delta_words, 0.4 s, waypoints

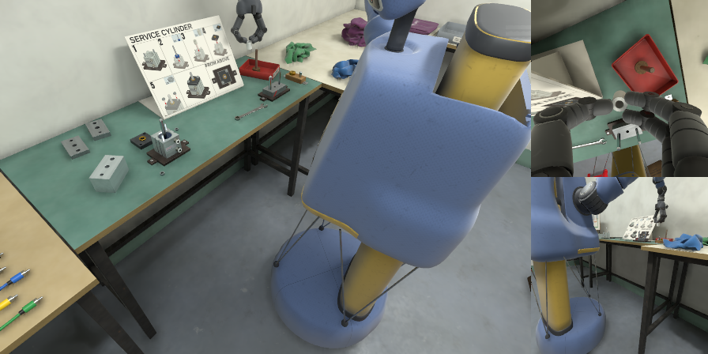R -55 451 1331, -1 100 1, 89 0 46, 14, tips 0 -21 159, 15 16 160, -15 15 160. Base. Camera 1420, 3 69 72, 100 -4 0

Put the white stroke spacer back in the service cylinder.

R left 58 down 1 near 135 cw 5 close 14t500505497i500494497m500496499 B500500500
